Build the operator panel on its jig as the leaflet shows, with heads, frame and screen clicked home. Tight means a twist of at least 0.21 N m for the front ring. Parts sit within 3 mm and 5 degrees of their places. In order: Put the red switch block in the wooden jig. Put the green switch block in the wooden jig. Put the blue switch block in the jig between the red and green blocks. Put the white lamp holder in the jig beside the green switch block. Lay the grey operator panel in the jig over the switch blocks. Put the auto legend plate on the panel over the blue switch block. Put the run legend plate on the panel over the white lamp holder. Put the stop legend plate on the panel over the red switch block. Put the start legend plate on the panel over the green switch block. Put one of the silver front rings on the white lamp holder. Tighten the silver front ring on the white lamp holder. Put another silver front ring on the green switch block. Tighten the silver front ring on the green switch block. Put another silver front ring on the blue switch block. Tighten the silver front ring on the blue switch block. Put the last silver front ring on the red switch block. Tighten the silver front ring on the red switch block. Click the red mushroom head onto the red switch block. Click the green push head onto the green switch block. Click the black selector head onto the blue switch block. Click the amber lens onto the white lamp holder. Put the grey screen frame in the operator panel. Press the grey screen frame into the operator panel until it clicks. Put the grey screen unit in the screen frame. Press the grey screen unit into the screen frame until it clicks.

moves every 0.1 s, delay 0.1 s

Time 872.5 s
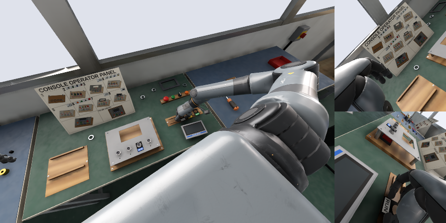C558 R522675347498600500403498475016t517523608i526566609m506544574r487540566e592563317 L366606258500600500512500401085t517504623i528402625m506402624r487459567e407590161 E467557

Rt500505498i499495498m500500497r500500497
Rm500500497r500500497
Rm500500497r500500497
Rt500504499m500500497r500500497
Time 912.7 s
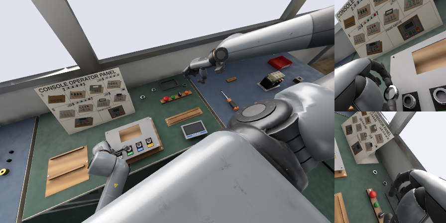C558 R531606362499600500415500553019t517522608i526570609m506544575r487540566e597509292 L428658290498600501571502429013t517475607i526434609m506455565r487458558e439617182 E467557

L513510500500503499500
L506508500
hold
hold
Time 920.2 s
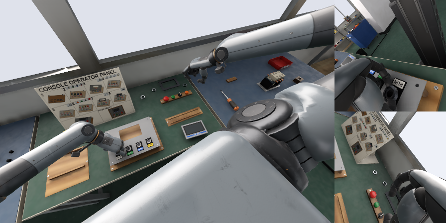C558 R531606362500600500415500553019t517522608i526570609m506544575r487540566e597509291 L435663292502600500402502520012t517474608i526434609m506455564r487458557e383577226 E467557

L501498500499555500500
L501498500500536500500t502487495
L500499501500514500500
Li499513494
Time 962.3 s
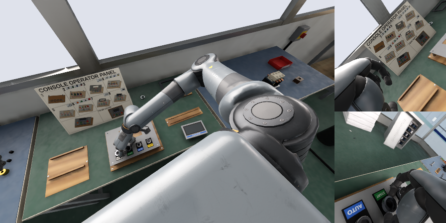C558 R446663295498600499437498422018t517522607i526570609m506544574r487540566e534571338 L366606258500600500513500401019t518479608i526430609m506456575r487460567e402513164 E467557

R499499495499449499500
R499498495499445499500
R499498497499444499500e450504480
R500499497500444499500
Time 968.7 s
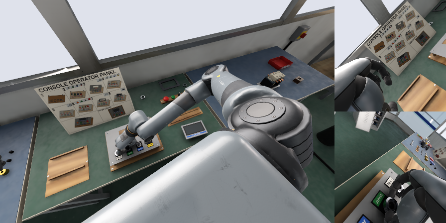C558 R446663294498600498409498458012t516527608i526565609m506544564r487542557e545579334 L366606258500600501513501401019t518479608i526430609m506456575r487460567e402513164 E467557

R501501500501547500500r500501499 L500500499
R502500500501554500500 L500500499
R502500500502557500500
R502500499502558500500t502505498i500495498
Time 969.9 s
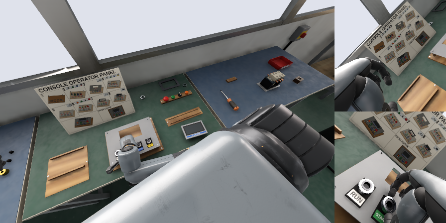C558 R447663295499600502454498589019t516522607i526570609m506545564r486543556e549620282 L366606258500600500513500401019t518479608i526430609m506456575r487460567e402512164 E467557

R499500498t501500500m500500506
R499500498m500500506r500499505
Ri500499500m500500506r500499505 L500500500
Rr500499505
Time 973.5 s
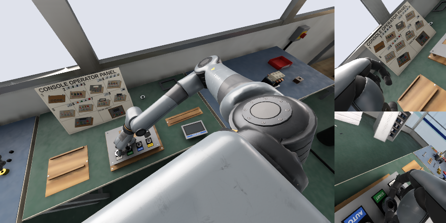C558 R446663295499600498422498438012t516527607i526565609m506544565r487541558e537573337 L366606258500600501513501401019t518479608i526430609m506456575r487460567e402513164 E467557

R502499499501537501500t503511496i499488494r500501499
R502500499502542500500
R502500499502550500500
R502500499502556500500t504510496r500501500
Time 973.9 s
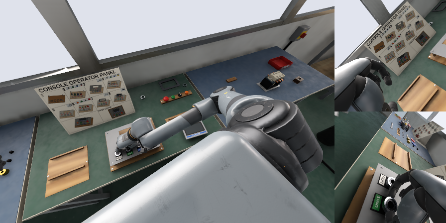C558 R446663295499600499400499493012t516527607i526566609m506545564r486542557e555594323 L366606258500600500513500401019t518479608i526430609m506456575r487460567e402513164 E467557

R502499498502558501500
R502499498502558500500t502505498i500494497
R502499498502558499500t499500500i500499500r500499500
R501499498502532499500t499499500i500501500
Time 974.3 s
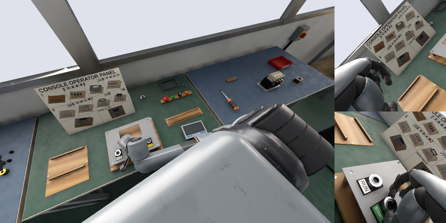C558 R446663295498600500429499571012t516527607i526566609m506545564r486543557e557615293 L366606258500600500513500401019t518479608i526430609m506456575r487460567e402513164 E467557

R500499499501487500500t500498500i500501500
R500500501501454500500t500497500i500501499e523480547
R500500502500444500500t500497500i500502499
R499499502499442500500t500497500i500503500e508459569
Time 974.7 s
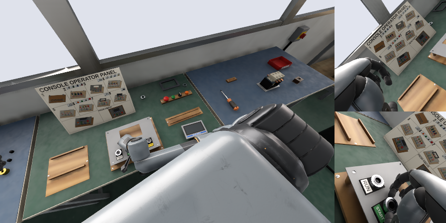C557 R446663295498600502414498551016t515524608i526568609m506545564r487542557e557615293 L366606258500600501513501401019t518479608i526430609m506456575r487460567e402513165 E467557

R498499500499442500500t500499500
R497499500499446500500
R496499500498454500500m500499502r500500502 L498501498
R498500501498459500500
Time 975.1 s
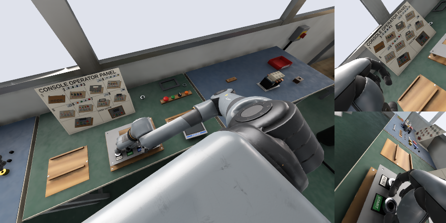C558 R446663295498600500404498472019t516522608i526571609m506545564r487542557e555596321 L366606258500600501513501401019t518479608i526430609m506456575r487460567e402513165 E467557

R499500501499461500500
R499500502499463500500 L501499502
R499500501500464499500t501500500m500500504r500499503
R499499499500460499500m500500506r500499505 L500500499
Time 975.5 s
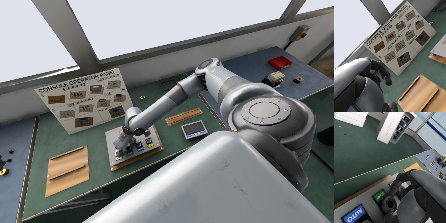C558 R446664295499600499434498425019t515522608i526571609m506544566r487542559e537574336 L366606258500600500513500401019t518479608i526430609m506456575r487460567e402513164 E467557

R500499496499453499500m500500506r500499505
R500499496498446499500t501505500i499495500m500500506r500499505
R500500497499443499500
R500500497499442499500i500495500m500500502r500500502
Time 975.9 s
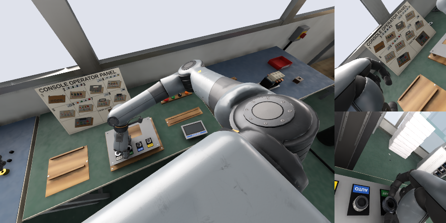C558 R446664295500600499489499401017t516523608i526570609m506544573r487541564e522574334 L366606258500600501513501401019t518479608i526430609m506456575r487460567e402512164 E467557

R500500497500442499500t501499500i500498499e450499476
R500499498500460499500t501506498i499491496m500500498r500500499
R500500499500503499500t501513494i499485492m500500497r500500497
R500500501500540500500t502517493i499482491m500500497e531501517
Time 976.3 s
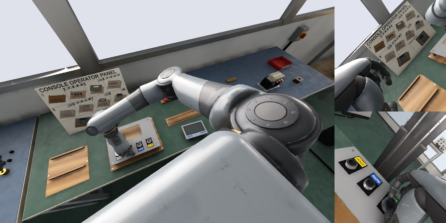C558 R446664294501600498560498420013t518525608i526567609m506544575r487540566e504575326 L366606258500600501513501401019t518479608i526430609m506456575r487460567e402512165 E467557

R501499503500555500500i499484491m500500497r500500497
R500499503500556500500t504518493i499482491m500500497r500500497e548496520
R500499502500554500500t504518493m500500497r500500497
R500499501501551500500t504517493i499483491m500500497r500500497
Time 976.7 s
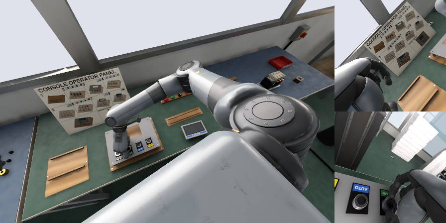C558 R445664294500600498484498401011t516527607i526566609m506544570r487540562e520574333 L366605258500600500513500401019t518479608i526430609m506456575r487460567e402512164 E467557

R500499501501543501500t504515494i499484492m500500497r500500497
R501499501500537501500t504514494i499485492m500500497
R501499500499534501500t504512495i499486493m500500497r500501498e532512497
R501499499500534501500i499487493m500500497e542536484
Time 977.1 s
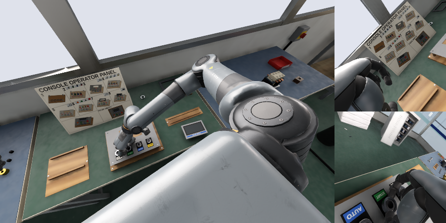C558 R446664295500600498428499430011t516527608i526566609m506544566r487541558e535572338 L366605258500600501513501401019t518479608i526430609m506456575r487460567e402513164 E467557

R502499499501536501500t503511496i499487494m500501498r500501499
R502500499501538501500i499488494r500501499
R502500499501544500500t503510496r500501499
R502500499502551500500i499489494
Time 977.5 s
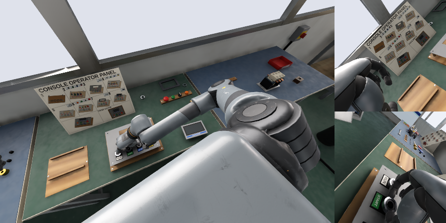C558 R446663295498600498404498471012t515527607i526565609m506545564r487542557e552590327 L366606258500600500513500401019t518479608i526430609m506456575r487460567e402512164 E467557

R502500499502556500500i499489495
R502500498502557500500t503508497i499490496
R502500498502558500500t502504499i500495498
R502500497502557500500t500499500i500500499
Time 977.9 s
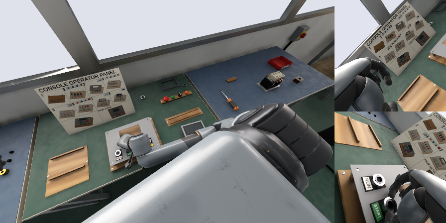C558 R446663295498600500418499558012t515527607i526566610m506545564r486542556e558612299 L366606258500600500513500401019t518479608i526430609m506456575r487460567e402513164 E467557

R502500497502540499500i500501500
R501499498502517499500t500498500i500501500
Rt500497500i500501500
Rt500496500i500503499
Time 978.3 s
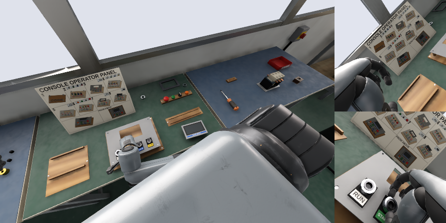C557 R447663295498600501453498589014t515525607i526568610m506545564r486542556e551620280 L366606258500600501513501401019t518479608i526430609m506456575r487460567e403513165 E467557

R501500500t500498500
hold
R499500500500493500500m500499503r500499503
R499500501500472500500t501500500m500499507r500499505
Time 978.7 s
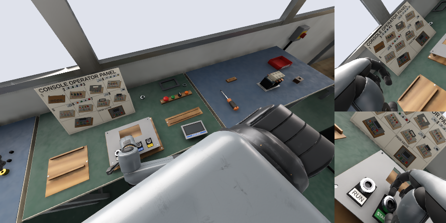C558 R447663295498600502454498589019t515522607i526571609m506545564r486542556e550620279 L366606258500600501513501401019t518479608i526430609m506456575r487460567e402512164 E467557

R499500502499452500500t502500500m500499507r500499505e527481550
R500499502499444500500m500500506r500499506
R500499502499443500500m500500504r500499505e513462569
R498499501499442500500m500500503
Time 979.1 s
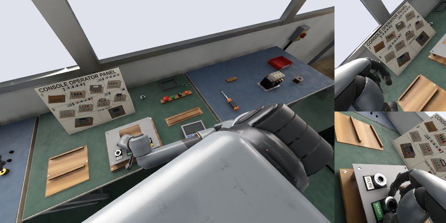C558 R446663295498600502412498547019t517522608i526571609m506544571r487541563e558613297 L366605258500600501513501401019t518479608i526430609m506456575r487460567e402512164 E467557

R497499501498445500500m500500502r500500502
R496498500498452500500 L498501499
R498500500498458500500
R499500502498461500500
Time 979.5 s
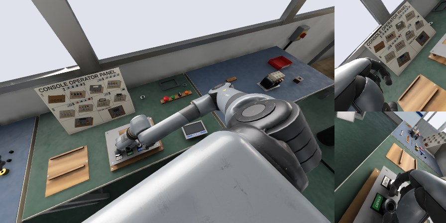C558 R446663294498600500408499461018t518522608i526571609m506544574r487540566e553592325 L366605258500600501513501401019t518479608i526430609m506456575r487460567e402512164 E467557

R500500503499463500500
R499499502499464500500
R499499500499463499500
R499499497499456499500
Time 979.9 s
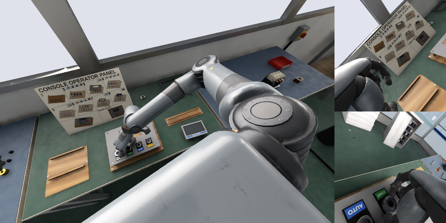C558 R446664295499600499442499419018t517522607i526571609m506544575r487540566e535572337 L366605258500600500513500401019t518479608i526430609m506456575r487460567e402512164 E467557

R499499496499448500500t500503500i500497500
R500499496499444499500t500505500i499495500
R500499497499443499500
R500500498499442499500i500496500e449501476
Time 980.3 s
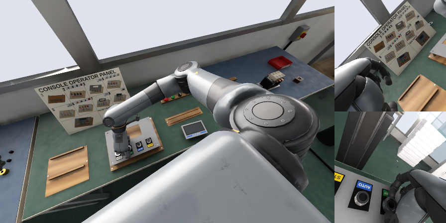C558 R446664294500600498515499401014t517525608i526568609m506544575r487540566e518575333 L366605258500600500513500401019t518479608i526430609m506456575r487460567e402512164 E467557

R500500498500449499500t501504498i500494497m500500499r500500499
R500499498501490499500t501511496i499488494m500500497r500500497
R499500499501533499500t502517493i499483490e523500513
R500500501500553500500t501515494i499485492m500500497r500500497
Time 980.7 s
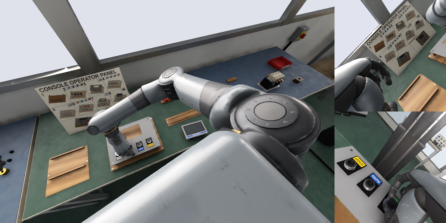C557 R447664294501600499550498414012t517526607i526566609m506544573r487540564e506575327 L366606258500600501513501401019t518479608i526430609m506456575r487460567e403512165 E467557

R500499502499556500500t502511496i499488494m500500497r500500497e547497520 L502499502
R499499501500554500500t503513495i499486493m500500497r500500497
R498499501501552500500t504515493i499483491m500500497r500500497
R498499501500546501500m500500497r500500497
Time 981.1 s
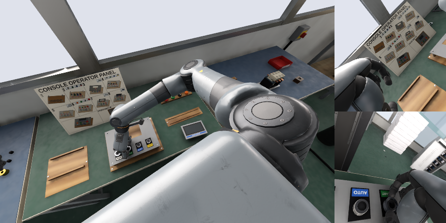C558 R446664294500600498480498402012t516527607i526566609m506544569r487541561e523574334 L366606258500600500513500401019t518479608i526430609m506456575r487460567e401513164 E467557

R499499502500538501500t504518493i499481491m500500497 L499500499
R499498501500534501500i499482491m500500497r500501498
R500499500499534501500e538528489
R501499500499536500500t504516493i499484491m500501498r500501499 L500500501
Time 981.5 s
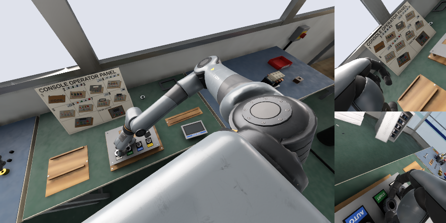C558 R446664295499600499427499431012t516526608i526566609m506544565r487541558e536573337 L366606258500600501513501401019t518479608i526430609m506456575r487460567e402513165 E467557

R501500500500538500500t504514494i499486492r500501499
R502500500501542500500t504513495i499487493r500501499
R502500500501549500500t504512496i499488494
R502501500502555500500t505511496
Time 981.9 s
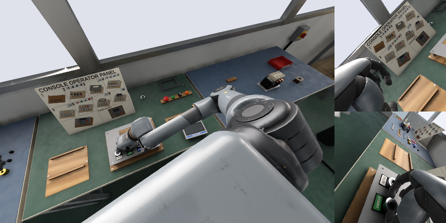C558 R446663294498600498402498482012t515527607i526565609m506545564r486542557e555594323 L366606258500600500513500401019t518479608i526430609m506456575r487460567e402513164 E467557

R502501500502558500500i499489494
R503500499502559500500t502506498i500494497
R503500499502558499500t499501500i500499500
R502500499501536499500t499499500i500501500
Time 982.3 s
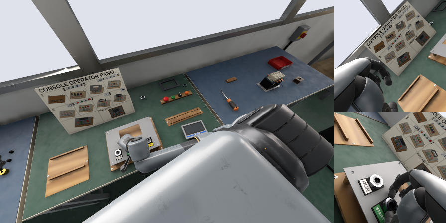C558 R446663295497600500421498562012t516526608i526566609m506545564r486543556e557615293 L366606258500600500513500401019t518479608i526430609m506456575r487460567e402513164 E467557

R500500500501492499500t499498500i500501500
R500501501500457499500t500497500i500502499
R501501502499444499500t500497500i500502499e521470563
R500500502499442500500t500497500i500503500
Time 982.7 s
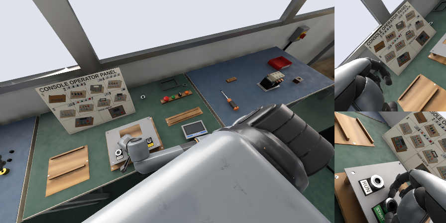C557 R446663295498600501415498553016t515524608i526568609m506545564r486543556e557616292 L366606258500600501513501401019t518479608i526430609m506456575r487460567e402513165 E467557

R498500501499442500500t500499500
R497500499499446500500e480443569
R497499499498453500500i500501500m500499503r500499503 L498501498
R498501502498458499500
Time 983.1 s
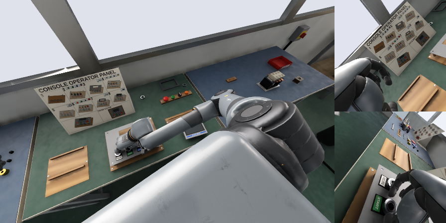C558 R445663294497600501402498482019t516522608i526570609m506545564r486543556e555596321 L366605258500600501513501401019t518479608i526430609m506456575r487460567e402512164 E467557

R499501503499461500500e455447535
R500500503499464500500e456457522
R500500500499464499500t501500500m500500504r500499503
R500500498499461499500m500500506r500499505
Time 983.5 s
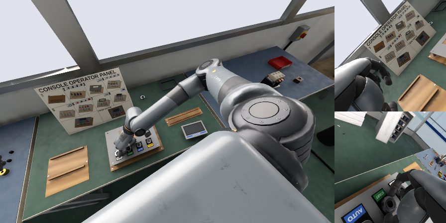C558 R446664295498600499433498426019t515522608i526571609m506544567r487541559e538575336 L366606258500600500513500401019t518479608i526430609m506456575r487460567e402512164 E467557

R499499497499453499500m500500506r500499505
R500499496499447499500t501504500i499495500m500500505r500500505
R500499496499444499500t501505500r500500503
R500499497499443499500i500494500e447504479
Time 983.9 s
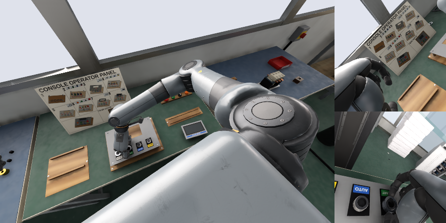C558 R446664294499600499497499400016t517524608i526569610m506543574r487540566e522574334 L366606258500600500513501401019t518479608i526430609m506456575r487460567e402512164 E467557

R501499497500442498500i500499499
R501500498500455499500t501502498i500494497m500500499r500500499
R500500499500499499500t501509496i499487494m500500497r500500497e496499498
R500500501500538499500t502516493i499482490e527499515
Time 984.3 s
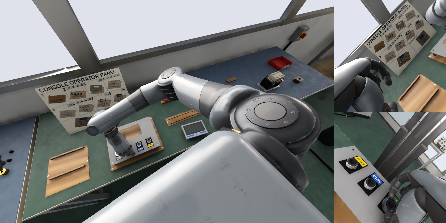C558 R446664294501600498560498420013t517526608i526567609m506544575r487540567e505575326 L366606258500600501513501401019t518479608i526430609m506456575r487460567e402512165 E467557

R501499502500554500500t502517494i499483491m500500497r500500497
R501499502500556500500t503518493i498482491m500500497r500500497e548498520
R500499502500554500500m500500497r500500497
R500499502500552501500t505516493i499482491m500500497r500500497e541489514 L499500499
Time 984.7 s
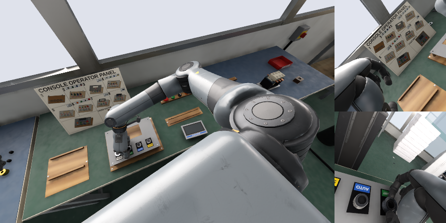C558 R446664294501600499486499401011t515527607i526566609m506544570r487540562e519575333 L366606258500600500513500401019t518479608i526430609m506456575r487460567e402513164 E467557

R500499501500545501500t505515494i499483492m500500497r500500497
R500499502500537501500t504514494i499485492m500500497
R500499500499534501500t503512495i499486493m500500497r500501498e532513497 L500500500
R501499499499534501500t503511496i499487494m500500497r500501498e544537485 L500500501
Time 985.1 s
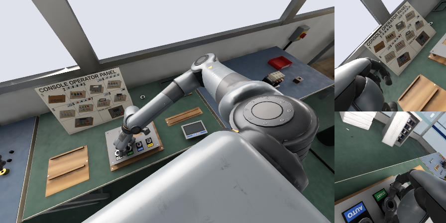C558 R446664295500600499430499429011t516527608i526565610m506544566r487541559e534571338 L366606258500600501513501401019t518479608i526430609m506456575r487460567e402513165 E467557

R502499499500536501500t503510496i499488494m500501498
R502499499501538501500t503509497i499489495r500501499
R502500499501543500500t503508497i499490495m500501499
R502500499501551500500i499491495r500501499
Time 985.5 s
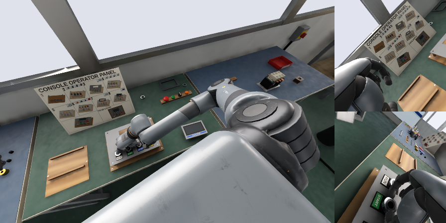C558 R446663295498600499405498469012t515527607i526565610m506544564r487542557e552589327 L366606258500600500513500401019t518479608i526430609m506456575r487460567e402513164 E467557

R503501499501556500500t504507497
R503500498501558500500t503506498i499492496
R502500498502558500500t501503499i500496498
R502500498502557499500t499500500i500499500 L500500499
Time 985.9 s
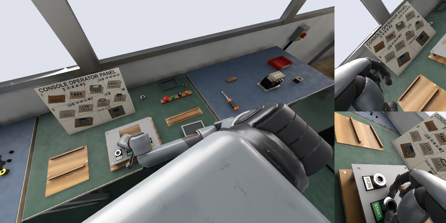C558 R446663295498600500417498556012t516527608i526566610m506545563r486543556e559612299 L366605258500600500513500401019t518479608i526430609m506456575r487460567e402513164 E467557

R502500497502543499500t499499500i500501500
R501500498501520499500t500498500i500501500
Rt500497500i500501499
Rt500496500i500502499
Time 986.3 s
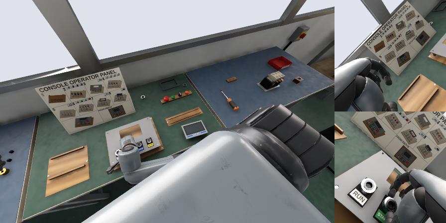C557 R447663296499600502454498589015t515525608i526568610m506545563r486543556e551620280 L366606258500600501513501401019t518479608i526430609m506456575r487460567e403513165 E467557

R501500500501500500500i500503500
Rt500499500i500503500
R499500499500498500500m500499502r500499502
R499500500499479500500t501500500m500499506r500499505
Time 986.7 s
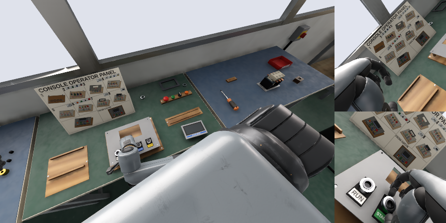C558 R447663295499600502454497589020t515522608i526571610m506545563r486543556e550620279 L366605258500600501513501401019t518479608i526430609m506456575r487460567e402512164 E467557

R499500501499456500500t502500500i500499500r500500506e527483545
R500500502499445500500i500499499m500500506r500499505
R500499503499443500500m500500506r500499505e517464567
R498499501499443501500m500500505r500499504
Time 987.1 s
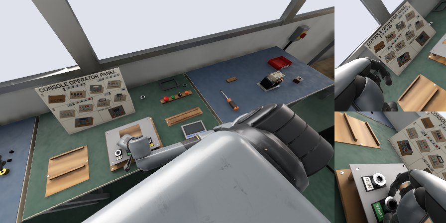C558 R446663295499600501410498543019t517522608i526571609m506544571r487541563e558614295 L366606258500600501513501401019t518479608i526430609m506456575r487460567e402513164 E467557

R497499500498443500500
R497498500498449500500
R498499500498456500500
R499501503499460500500i500501501
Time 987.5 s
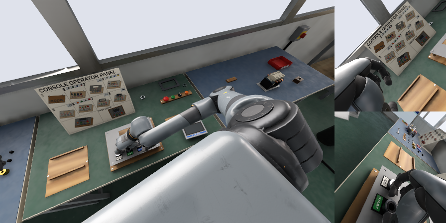C558 R446663294498600500404498473018t519522608i526570608m506544574r487541566e554594323 L366606258500600501513501401019t518479608i526430609m506456575r487460567e402513164 E467557

R500501503499462500500
R499500502499464500500
R499499501499464499500
R499499498499458499500r500500501
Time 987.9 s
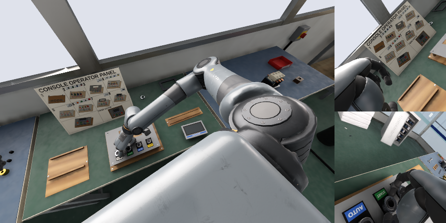C558 R446664295498600500433499426019t517522608i526571609m506544574r487541566e536573337 L366606258500600500513500401019t518479608i526430609m506456575r487460567e402513164 E467557

R499499496499450499500t500501500i500498500
R500499496498445499500t500505500i499495500
R500499497498443499500i499495500
R500499498499442499500i500495500e450501478
